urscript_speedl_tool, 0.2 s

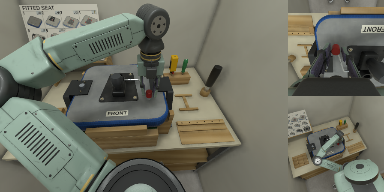R 21 335 341, 0 100 0, -100 0 -6, 32. Base. Head -4 47. Camera 1328, 0 73 68, 100 0 0

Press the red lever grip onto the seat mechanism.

speedl(in_tool([0.000, 0.000, -0.007, 0.00, 0.00, 0.00]), a=5)
rq_move(173)
set_base([0.000, 0.000, 0.00])
set_head([0.00, 0.00])
